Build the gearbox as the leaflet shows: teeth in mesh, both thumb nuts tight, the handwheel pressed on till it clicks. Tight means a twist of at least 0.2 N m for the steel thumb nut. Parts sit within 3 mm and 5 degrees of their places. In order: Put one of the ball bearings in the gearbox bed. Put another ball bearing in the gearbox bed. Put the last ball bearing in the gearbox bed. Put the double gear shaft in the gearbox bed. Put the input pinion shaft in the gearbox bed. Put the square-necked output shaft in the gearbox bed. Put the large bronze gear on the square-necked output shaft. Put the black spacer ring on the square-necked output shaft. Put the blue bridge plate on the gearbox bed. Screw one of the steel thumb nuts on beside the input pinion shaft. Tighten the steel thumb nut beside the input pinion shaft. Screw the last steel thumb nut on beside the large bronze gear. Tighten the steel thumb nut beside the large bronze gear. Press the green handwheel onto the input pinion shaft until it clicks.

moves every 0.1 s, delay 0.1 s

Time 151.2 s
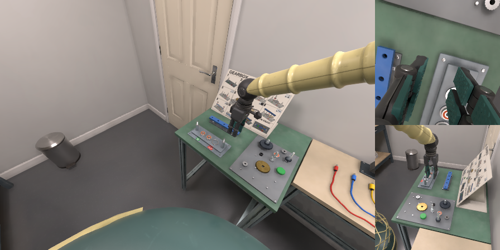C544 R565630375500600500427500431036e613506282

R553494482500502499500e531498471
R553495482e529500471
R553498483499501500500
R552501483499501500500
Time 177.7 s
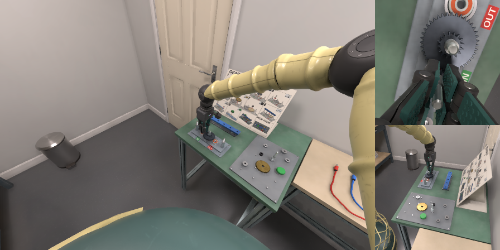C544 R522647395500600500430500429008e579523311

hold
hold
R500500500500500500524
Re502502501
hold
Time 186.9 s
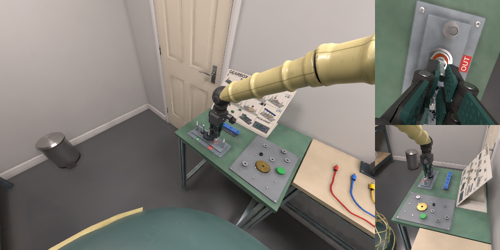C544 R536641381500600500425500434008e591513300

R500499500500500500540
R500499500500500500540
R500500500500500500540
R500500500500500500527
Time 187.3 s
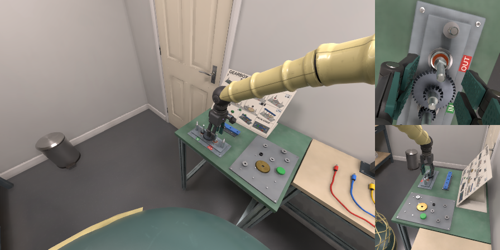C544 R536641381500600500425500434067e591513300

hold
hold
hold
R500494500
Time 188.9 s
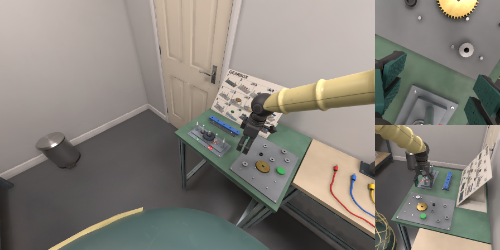C544 R573637354500600500443500418082e623506272

R541521471500492500500e529509475
R537524475500492499500e525511481
R530526479500494499500e520513487
R519523487499496500500
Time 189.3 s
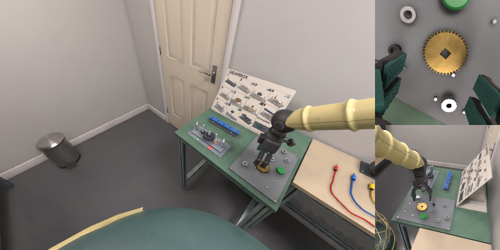C544 R589647343500600501453501412082e634511263

R509518493
R503511498
R500506500500500499500
hold
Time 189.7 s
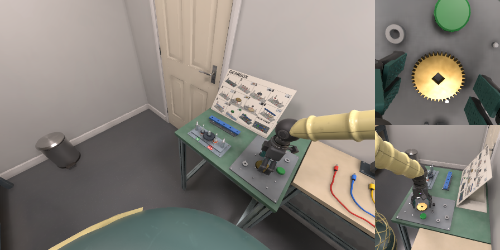C544 R592653341500600500455500411082e636513264

hold
hold
R499504499
R499508499
R499509499
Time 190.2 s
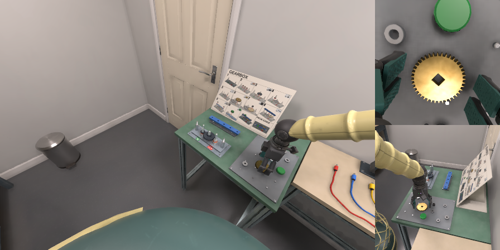C544 R592654341500600500454500411082e636514265

R500507500
R500504500
hold
hold
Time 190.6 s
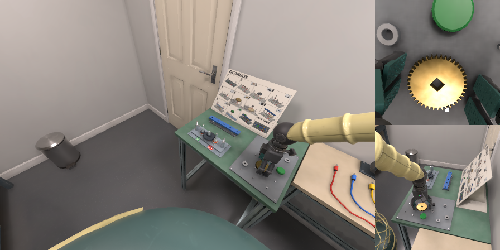C544 R592657340500600500454500411082e635515266

R500500500500500500460
R500500500500500500460
R500500500500500500460
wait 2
R499499500500500500460
R499500500500500500490
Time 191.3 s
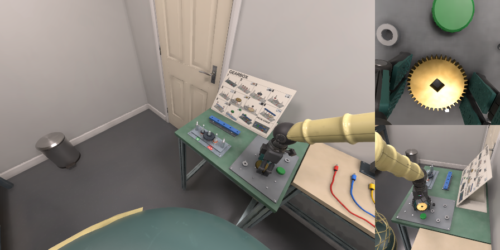C544 R592657341500600500454500411068e636515266

R500499500500500500490
R499498500500500500490
R499492500
R497484501e501493493
R488473507500501500500e496489495
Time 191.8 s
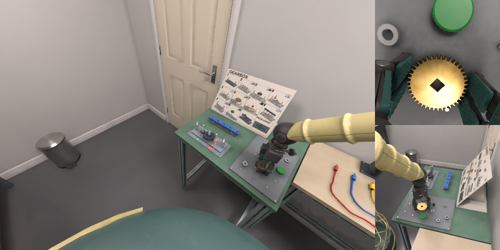C544 R591655340500600500454500411068e635513265

R478466515e488485502
R467467523500501500500e480486512
R460473528500502500500e476490520
R457479530500502500500e472494526
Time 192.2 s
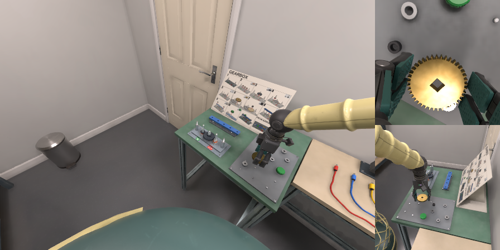C544 R581642348500600500453500412068e628508269

R456482530500502500500e471496527
R455484530500502500500
R455486531501502501500
R455487532501502501500e469502527
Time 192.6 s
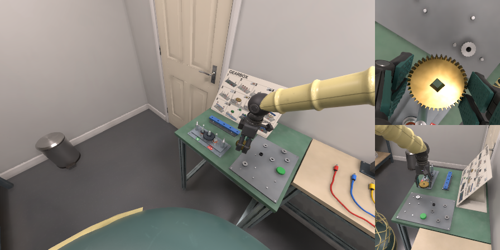C544 R562635361501600499450500413068e614506282

R455489531501502500500e469504527
R458493529500502500500
R463498525
R475504517501501501500
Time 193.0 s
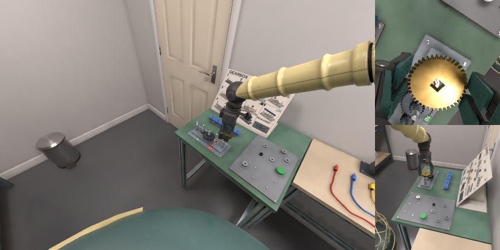C544 R543631375500600499448500415068e601509293

R487507509
R497506503
R500504500
hold
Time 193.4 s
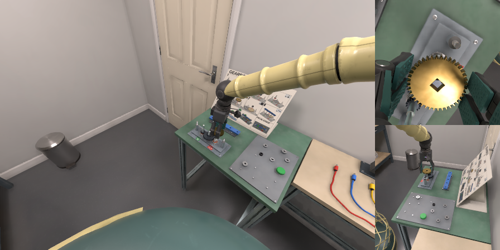C544 R538634378500600500447500415068e598511296

hold
R500500500
hold
hold
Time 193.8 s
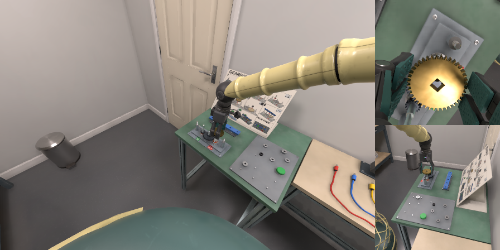C544 R538635378500600500447500415068e598511296

R500500500
R500502500
R500504500
R500505500e501505503
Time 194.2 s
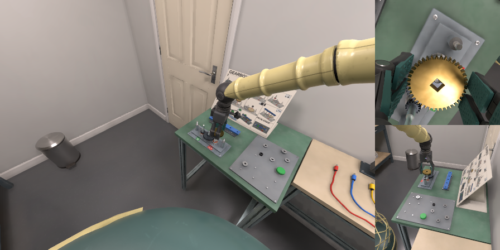C544 R538636378500600500447500415068e598512297

R500505499e501505503
R500505499e500503502
R500505500e499503502
R499504500e499503502
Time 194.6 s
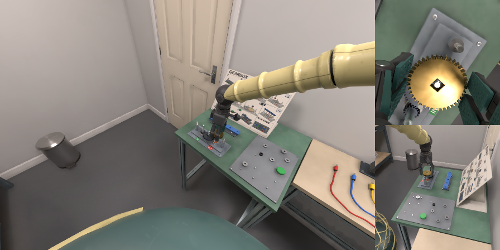C544 R538639378500600500447500415068e598514298

R499504500e499503502
R500504500e499502502
R500505500e499503503
R500505500e499503503
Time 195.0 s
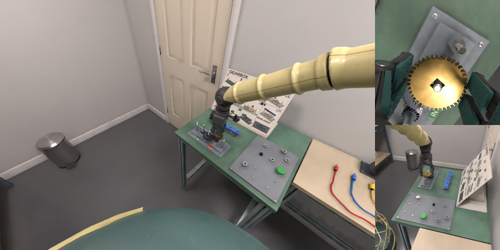C544 R538641378500600500447500415068e598515299

R500505499e499503502
R500504499e499503502
R500505500e499503502
R500505500e499503503
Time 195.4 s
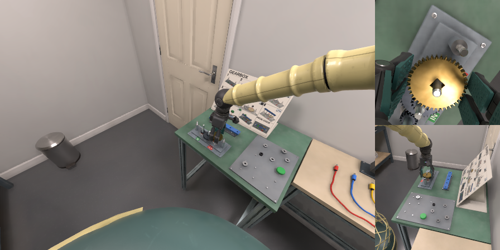C544 R538643378500600500447500415068e598516299

R500505500e499503503
R500504500e499503502
R500505499e499503502
R500505499e499503502
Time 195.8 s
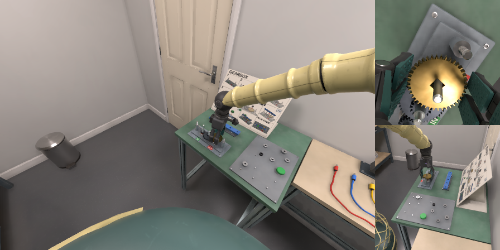C544 R538646378500600500447500415068e597517300

R500504500e499503502
R500503500e499503502
R500501500e499501502
Re499500501
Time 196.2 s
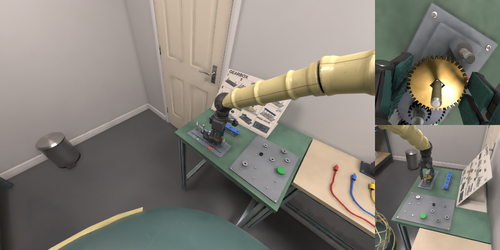C544 R538648378500600500447500415068e597518301

hold
hold
hold
R500500500500500500514
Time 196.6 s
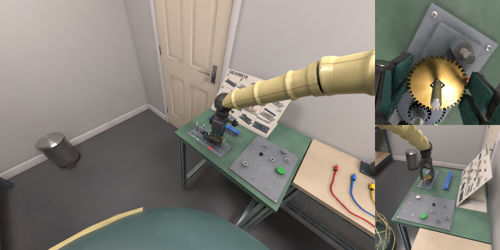C544 R538648378500600500447500415068e597518301

R499500500500500500510
hold
hold
R500499500
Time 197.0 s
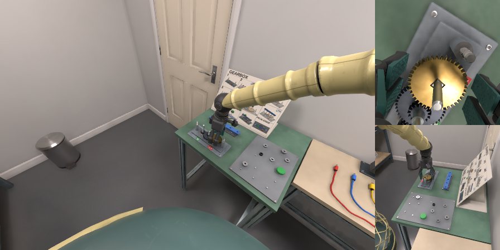C544 R538648378500600500447500415078e597518301

R500492499
R500483499
R500469500e503486490
R502460499e506482486
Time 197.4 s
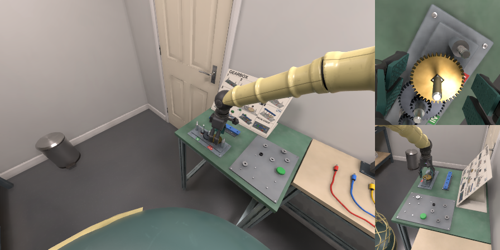C544 R538640378500600500447500415078e598514298

R512462496500497500500e513483482
R524471492500493499500e522488479
R539486487500488500500
R549499484499485500500
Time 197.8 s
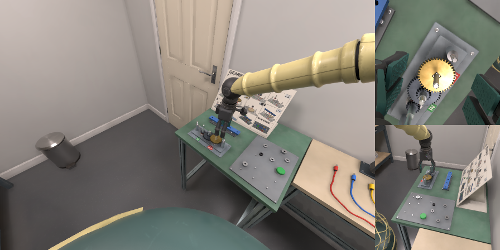C544 R548628375500600501456501410078e607509289

R553509483499484500500e541511476
R552514483500483500500e541515476
R551518483500483499500e539516477
R551519483500483499500e536516477
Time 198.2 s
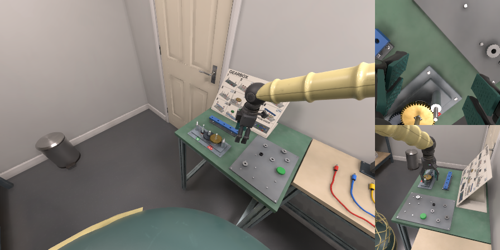C544 R570634367500600501480501402078e625514278

R550521484500484499500e533518478
R548524484499484500500
R542526486500485500500
R534528489500488499500
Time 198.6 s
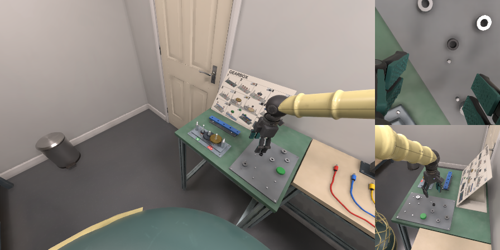C544 R591644361499600500504500400078e638523269

R521524493500492499500e512516495
R509518497e507513500
R503511499
R500506500
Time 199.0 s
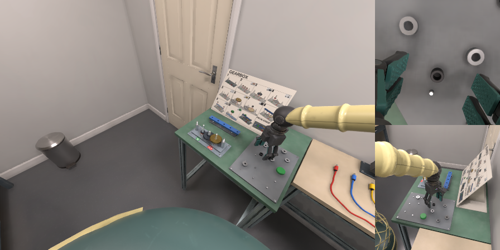C544 R597652359500600500512500401078e642529268

hold
hold
hold
hold
R500502500500497500460
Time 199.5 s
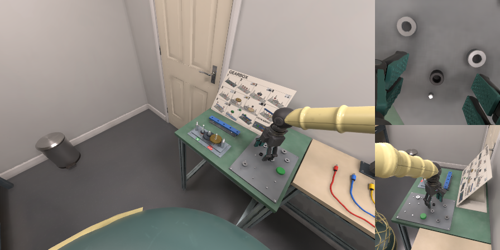C544 R597653359500600500512500401078e642529268

R500505501500495500460
R500507501500497500460
R500507501500499500472
R500504500
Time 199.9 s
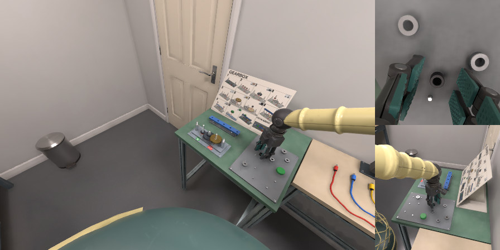C544 R597655359500600500516500401032e642530269

hold
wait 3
R499500500
hold
hold
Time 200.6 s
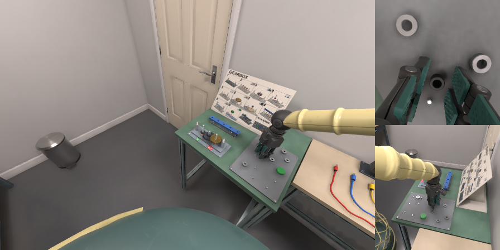C544 R597656359500600500516500401030e642531270

hold
R500500500500500500470
hold
hold
hold
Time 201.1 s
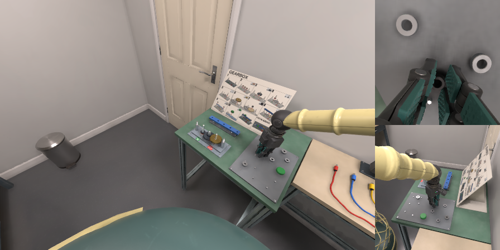C544 R597656359500600500516500401013e642531269

R499496500
R499489500500501500500
R494479502500504500500
R486469504500509500500e491482499
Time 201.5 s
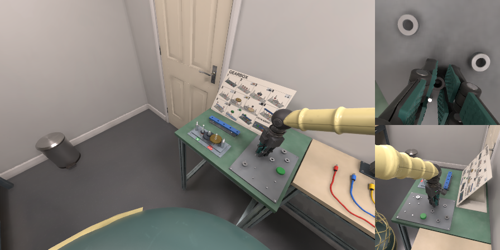C544 R596653359500600500515500401013e641527268

R476465507499513500500e485479504
R468468510499517500500e479478510
R462473513500518500500e474479516
R459477513500519500500e472480518
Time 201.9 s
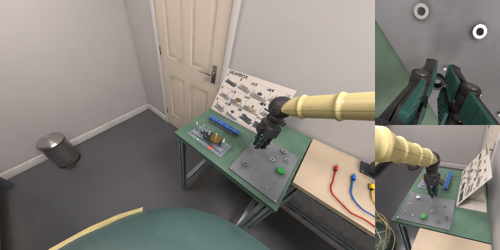C544 R585639363500600500493500400013e633518272

R458480513500519500500e470482519
R457482514500519501500
R457484514500519501500
R457485514500519500500
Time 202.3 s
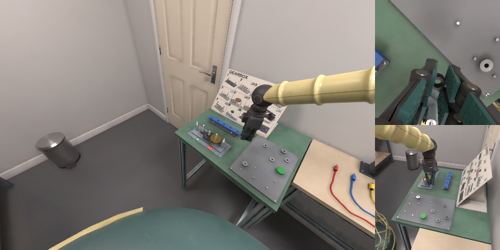C544 R567630369500600500465500406013e618510281

R456488514500518500500e465489520
R455491515500518501500e466493520
R457499514500518501500e465496521
R461508513500516500500e466500521
